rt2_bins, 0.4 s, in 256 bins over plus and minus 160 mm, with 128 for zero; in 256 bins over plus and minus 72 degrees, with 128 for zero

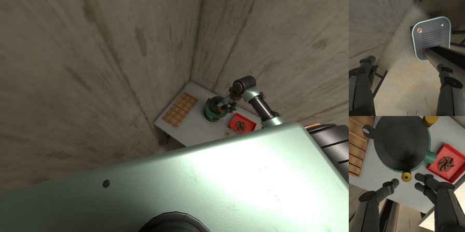R 387 -406 215, 0 0 -100, -30 -95 0, 33, tips 0 -25 146, 12 24 146, -12 24 146. L 70 275 53, 0 0 -100, -27 -96 0, 126, tips 0 75 146, 12 -74 147, -12 -74 147. Base. Camera 111 -15 867, 42 -10 -90, -23 -97 0

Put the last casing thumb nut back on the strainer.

0 87 113 122 128 128 190 189 128 128 128 128 128 128 128 128 128 128 128 128 128 128 128 0 128 128 128 128 128 128 128 128 128 128 128 128
